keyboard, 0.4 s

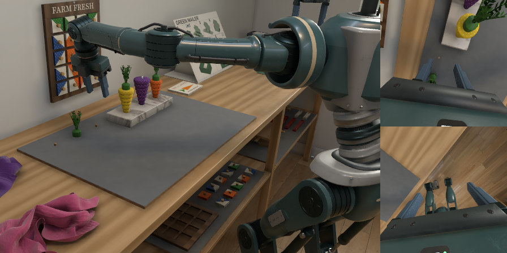R 440 223 1432, 0 100 0, 91 0 41, 110. L -263 428 1151, 12 96 25, 89 1 -45, 52. Base. Camera 1366, 3 42 91, 100 -6 0

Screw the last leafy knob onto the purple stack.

L> a39 f19 s48 q35
